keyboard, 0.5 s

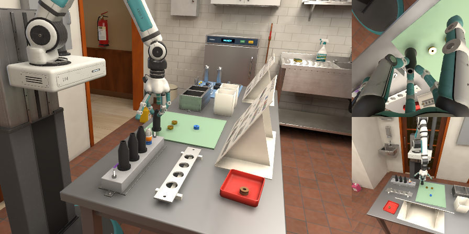R -65 380 1032, 0 100 0, 95 0 -33, 21, tips 0 -17 146, 103 -34 137, 11 15 146, -11 16 147, -105 -34 135. Base. Camera 1348, 1 36 93, 100 -4 0

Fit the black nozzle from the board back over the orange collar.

> a12 r65 s94 x15 thumb 0 5 -4 index -6 2 4 middle -3 -4 -3 ring 3 -5 -4 little 10 3 6
